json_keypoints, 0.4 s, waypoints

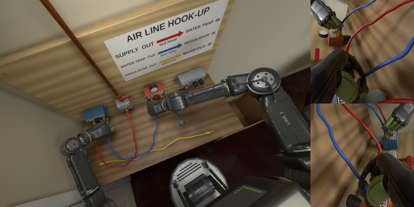R 579 28 128, 52 -13 -85, 14 99 -7, 0, tips 18 37 107, 19 54 109, 7 45 63, -10 43 56, -22 42 51. L 623 313 128, 56 -6 -83, 18 98 5, 0, tips 18 -37 107, 19 -53 109, 7 -45 63, -10 -43 56, -22 -42 51. Base. Camera 287 105 854, 40 -12 -91, -49 -86 -11
{"right": {"points": [517.0, 43.2, 229.4, 577.8, 17.8, 128.6, 580.6, 37.6, 127.3], "thumb": [18.0, 37.5, 106.7], "index": [18.9, 54.0, 108.7], "middle": [6.8, 44.6, 63.0], "ring": [-9.8, 42.6, 55.6], "little": [-21.9, 42.0, 50.7]}, "left": {"points": [556.0, 320.0, 227.6, 624.6, 322.8, 128.6, 621.0, 303.1, 127.6], "thumb": [17.8, -36.9, 106.9], "index": [19.0, -53.3, 109.0], "middle": [6.7, -44.9, 62.9], "ring": [-10.1, -43.3, 55.8], "little": [-22.0, -41.9, 51.1]}, "base": [0.0, 0.0, 0.000]}

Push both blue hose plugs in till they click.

{"right": {"points": [512.1, 44.5, 229.6, 573.0, 19.5, 128.8, 575.7, 39.3, 127.5], "thumb": [19.5, 51.9, 96.8], "index": [21.9, 39.8, 97.9], "middle": [6.8, 44.6, 64.5], "ring": [-10.3, 42.6, 57.1], "little": [-21.3, 41.2, 51.3]}, "left": {"points": [552.6, 321.5, 227.8, 621.0, 324.4, 128.8, 617.4, 304.7, 127.7], "thumb": [19.3, -52.5, 97.5], "index": [21.9, -39.3, 97.8], "middle": [6.7, -44.4, 64.3], "ring": [-10.1, -42.5, 56.7], "little": [-21.4, -41.4, 51.3]}, "base": [-0.2, 0.1, 0.000]}
